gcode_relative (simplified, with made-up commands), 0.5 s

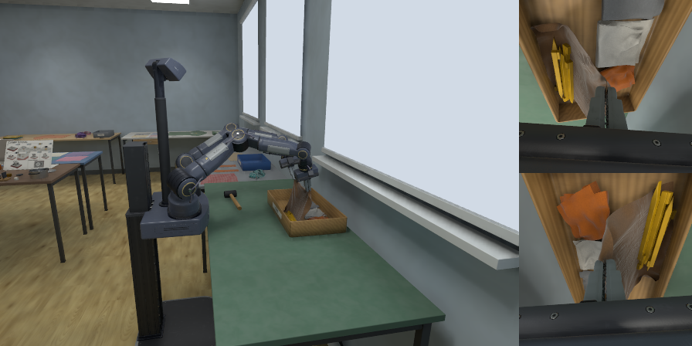R 677 -141 215, 23 27 -93, -97 -1 -25, 2. L 675 82 214, 22 -43 -87, 97 1 24, 2. Base. Camera 144 -1588 688, 19 95 -25, 98 -19 0

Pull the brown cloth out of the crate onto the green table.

T1 G91 G1 X-0.1 Y-0.3 Z5.4 A1.3 B-0.1 C-0.2 S0.0
T2 G91 G1 X0.0 Y-0.5 Z4.1 A0.0 B-0.2 C0.0 S1.7
